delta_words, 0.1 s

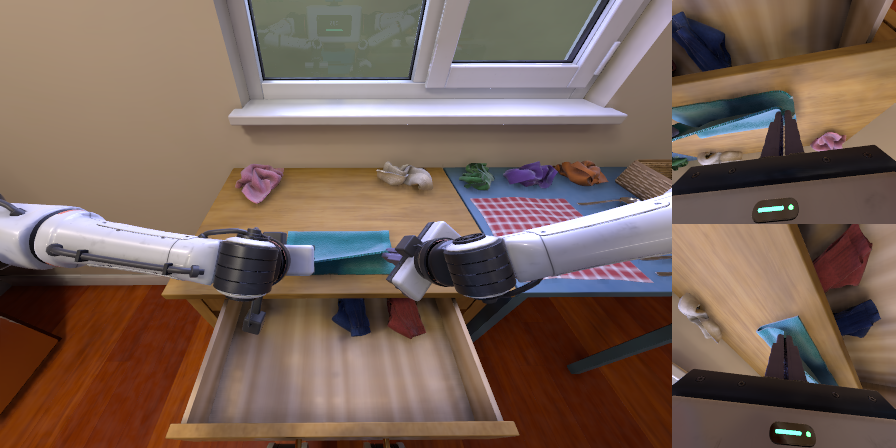R 122 422 322, -17 75 63, -63 41 -66, 3. L -101 420 321, 0 76 65, -100 0 0, 4. Base. Head 0 45. Camera 1291, 0 71 71, 100 0 0

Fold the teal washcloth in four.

R right 1 down 11 near 7 tipaway 0 close 3 L left 2 down 11 near 6 tipleft 1 close 4 B500500500
